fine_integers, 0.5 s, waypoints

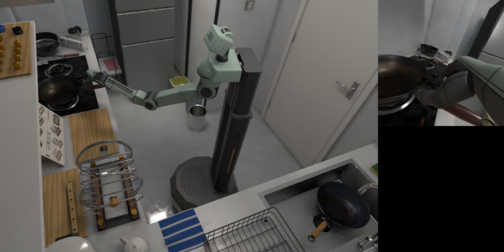R 857 -396 990, 42 -21 -88, 23 -92 33, 62, tips 65 23 143, 28 104 150, 5 103 150, -16 104 146. Base. Camera 361 1170 2198, -11 -68 -73, -99 10 6
85697,-39581,99013,27715,4245,5779,6151,6472,2286,14322,2758,10360,14982,534,10335,14984,-1603,10365,14558,0,0,0

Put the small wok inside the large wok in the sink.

85001,-41960,89604,27984,4395,5500,6143,6443,2292,14354,2761,10344,14983,528,10297,14940,-1608,10428,14579,2,0,3
